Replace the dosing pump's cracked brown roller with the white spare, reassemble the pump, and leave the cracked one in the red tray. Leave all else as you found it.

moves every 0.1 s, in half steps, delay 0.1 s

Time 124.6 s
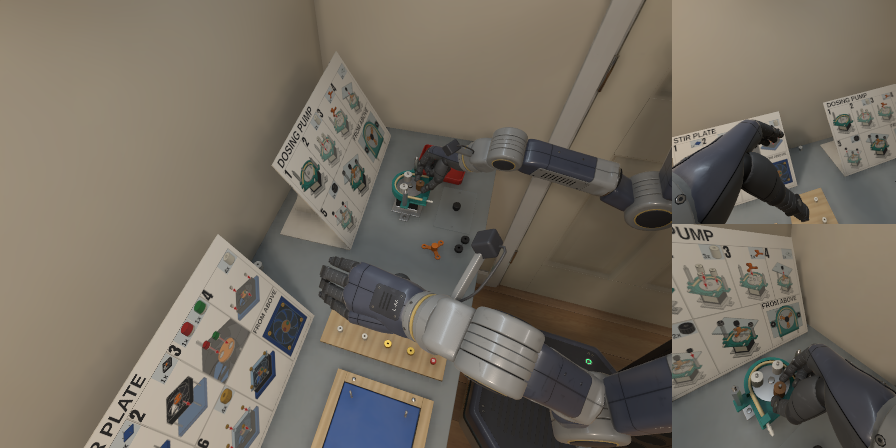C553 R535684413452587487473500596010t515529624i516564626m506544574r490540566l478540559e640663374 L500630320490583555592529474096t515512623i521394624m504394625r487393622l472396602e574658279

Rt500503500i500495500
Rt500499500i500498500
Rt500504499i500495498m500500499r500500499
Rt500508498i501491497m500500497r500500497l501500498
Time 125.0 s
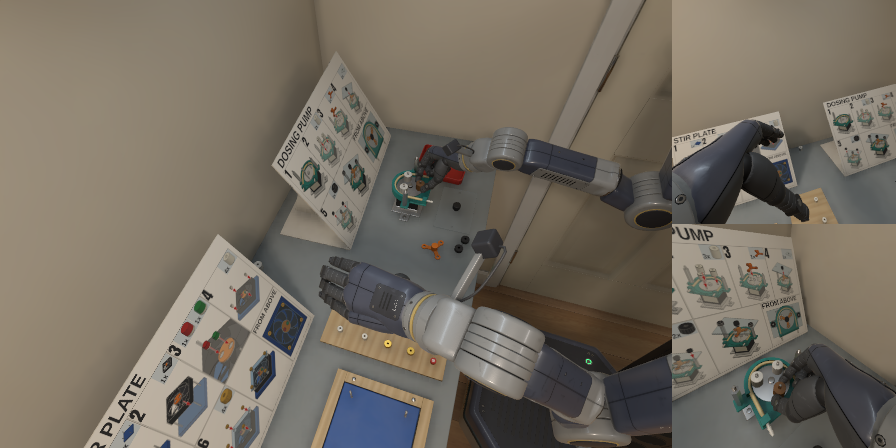C553 R535684414452587487473500596008t515530624i515561626m506544574r490540566l478540559e640663374 L500630320490583555592529474096t515512623i521394624m504394625r487393622l472396602e574658279

Rt501511497i502489496
Rm500500497r500500497l501500497
Rt502511497m500500497r500500497
R502494499t501511497m500500497l500500498
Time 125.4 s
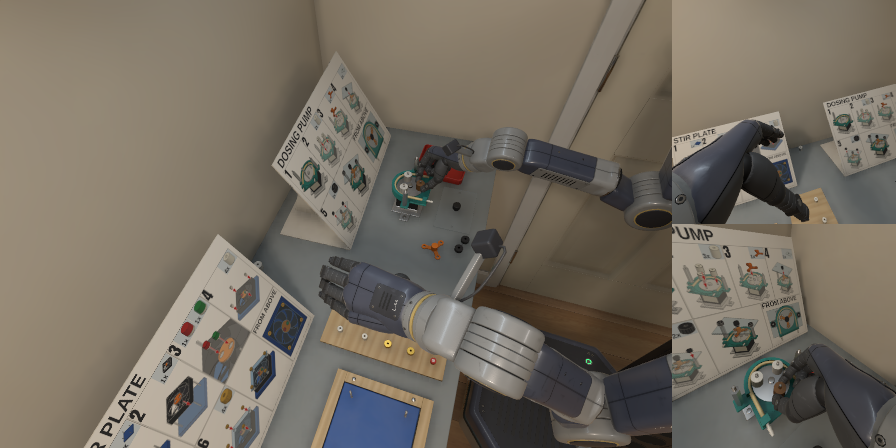C553 R535684413452587487473500596006t515531624i516560625m506544570r491540562l479540556e640663374 L500630320490583555592529474096t515512623i521394624m504394625r487393622l472396602e574658279

R502482499m500500497r500500497l500500498
R502468499m500500497l500501498
R504458499m500500497r499500497l500501498
R505456505
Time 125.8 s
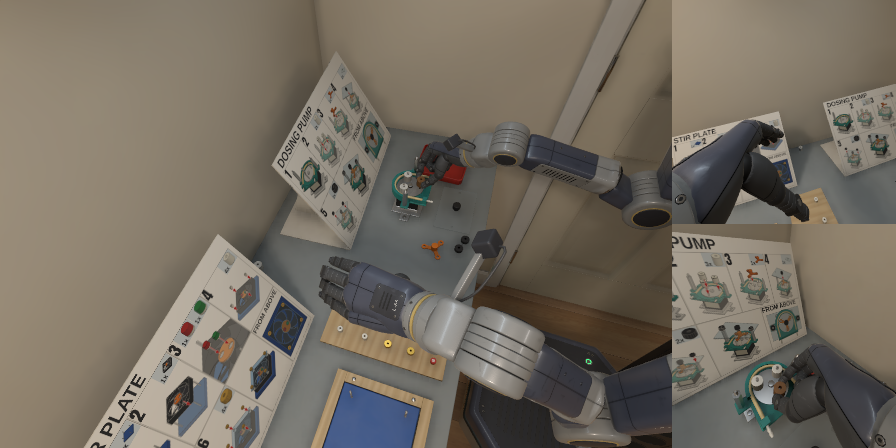C553 R535679413452587487473500596006t515531624i516560625m507544566r490540559l479540554e638663375 L500630320490583555592529474096t515512623i521394624m504394625r487393622l472396602e574658279

R520458528500504500500t502510497m500500497r500501498l500501498
R540464556500506500500
R554482577500506500500
R561504587500508500500m500501499r500501499l500501499
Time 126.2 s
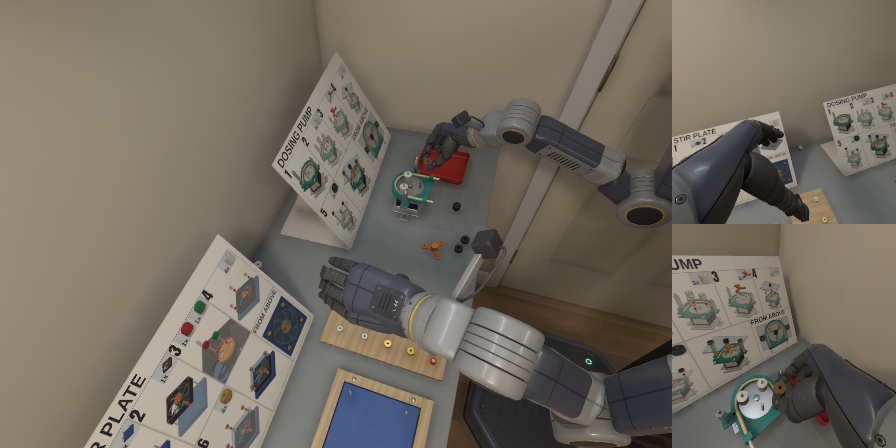C553 R542672424452587488476500597006t515531624i516560625m507544564r490541557l478541552e638663375 L500630320490583555592529474096t515512623i521394624m504394625r487393622l472396602e574658279

R561524587500508500500
R557542582500508500500
R547562568500508500500r499501499
R536574550500508500500
